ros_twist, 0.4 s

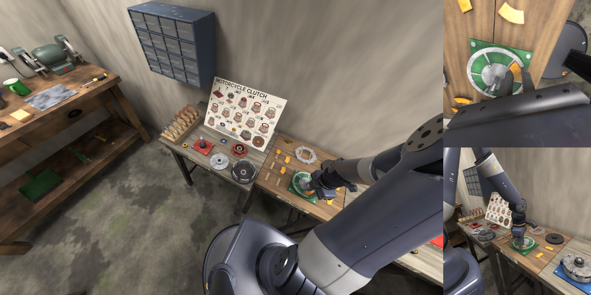R 412 -35 43, 0 0 -100, -87 -50 0, 20. Base. Camera 3 192 715, 49 31 -81, 53 -85 0

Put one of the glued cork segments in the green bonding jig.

twist: {linear: {x: 0.000, y: 0.000, z: -0.003}, angular: {x: 0.00, y: 0.00, z: 0.00}}
gripper: {position: 0.036}
cmd_vel: {linear: {x: 0.000, y: 0.000}, angular: {z: 0.000}}
